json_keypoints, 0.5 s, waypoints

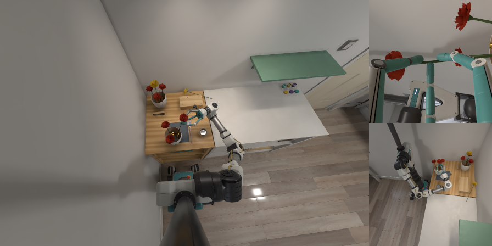R 421 -23 1089, -49 85 21, -56 -12 -82, 18, tips 0 -22 200, 22 7 200, 1 -1 195. Base. Camera 71 -13 1852, 42 -3 -91, -8 -100 0
{"arm": {"points": [480.4, -125.0, 1064.3, 432.0, -21.1, 1104.7, 410.8, -25.8, 1073.4], "thumb": [0.0, -22.2, 200.1], "index": [21.6, 7.3, 200.0], "middle": [1.1, -0.8, 194.6]}, "base": [0.0, 0.0, 0.000]}

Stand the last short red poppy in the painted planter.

{"arm": {"points": [474.3, -124.6, 1050.8, 426.6, -21.7, 1095.7, 402.3, -26.5, 1059.8], "thumb": [0.0, -20.6, 199.4], "index": [17.7, 10.1, 199.3], "middle": [12.3, -8.1, 188.8]}, "base": [0.0, -0.1, 0.000]}
